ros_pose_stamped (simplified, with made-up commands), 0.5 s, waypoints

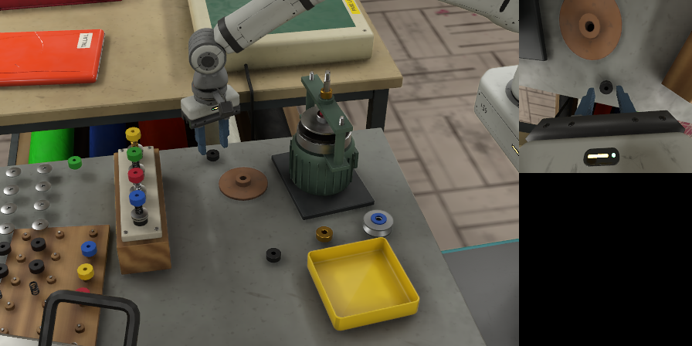R 753 -86 38, -1 1 -100, 95 30 0, 40. Base. Camera 920 1184 1020, -16 -75 -64, -98 21 0
pose: {position: {x: 0.7528, y: -0.0857, z: 0.0380}, orientation: {x: -0.593, y: -0.805, z: 0.000, w: 0.004}}
gripper: {position: 0.0396}
base: {forward: 0.0000, left: 0.0000, turn_left: 0.000}

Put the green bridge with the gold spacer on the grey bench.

pose: {position: {x: 0.6662, y: -0.0722, z: 0.1903}, orientation: {x: -0.629, y: -0.777, z: -0.001, w: 0.001}}
gripper: {position: 0.0466}
